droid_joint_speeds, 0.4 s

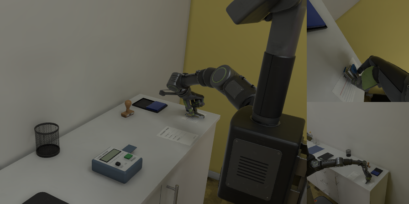R joints 112 50 18 45 -85 -76 80, 427 -598 823, -35 -4 -94, -11 -99 8, 7, tips 17 35 113, 19 65 113, 6 50 62, -12 48 55, -26 46 51. Torso joints 683. Camera -23 726 1425, 42 -83 -38, -88 -48 7

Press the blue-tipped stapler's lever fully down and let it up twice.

[0.00, 0.00, 0.00, 0.00, 0.00, 0.00, 0.00, 0.93, 0.003, -0.001, 0.000, 0.002, -0.004, 0.000, 0.000, 0.000, 0.000, 0.000, 0.000, 0.000, 0.000, 0.000, 0.000, 0.000]
